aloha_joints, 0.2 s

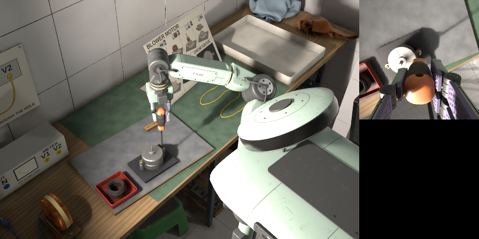R joints 59 119 -62 102 -57 108 80, 630 11 1100, 4 -3 -100, -42 -91 1, 31. Torso joints 612. Base. Camera -247 676 2148, 54 -47 -70, -65 -76 0
[1.031, 2.078, -1.084, 1.787, -0.991, 1.876, 1.398, 0.26, 0.612, 0.000, 0.000, 0.000]

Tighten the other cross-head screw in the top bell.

[0.968, 1.997, -1.040, 1.752, -1.061, 1.950, 0.972, 0.00, 0.612, 0.000, 0.000, 0.000]
